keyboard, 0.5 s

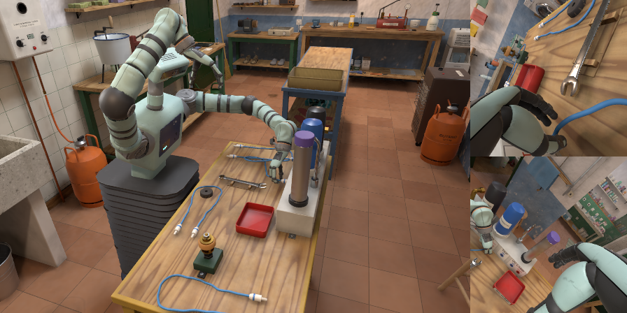R -100 317 1004, 0 100 0, 95 0 -30, 81, tips 13 -10 103, 18 89 104, 3 90 105. L 163 755 1103, 19 97 -14, 59 0 81, 23, tips 12 -22 105, 20 -57 105, 5 -57 105. Base. Camera 1662, -1 50 86, 100 2 0

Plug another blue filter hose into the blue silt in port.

L> a15 r41 w17 e11 x1
